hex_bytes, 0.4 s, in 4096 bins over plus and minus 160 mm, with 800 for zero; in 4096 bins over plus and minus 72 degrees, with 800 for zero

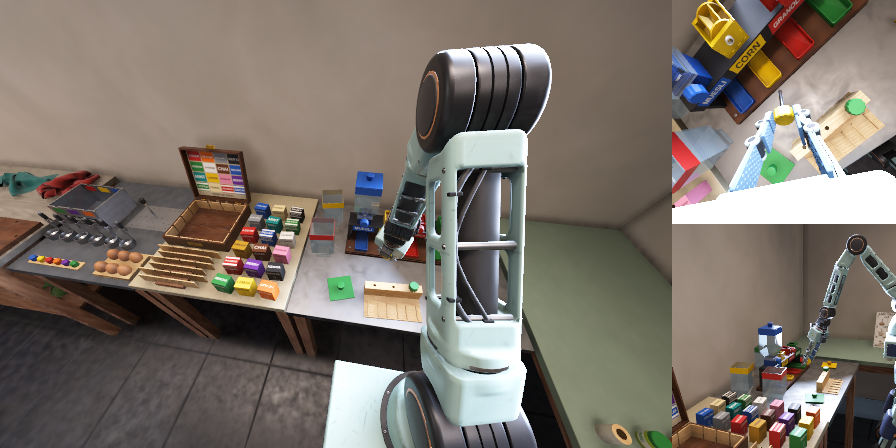R 188 670 472, 10 93 35, 81 13 -57, 32. Base. Camera 832, 0 74 68, 100 0 0

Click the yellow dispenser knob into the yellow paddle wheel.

9D77B78A38D3B01601DB9800800800
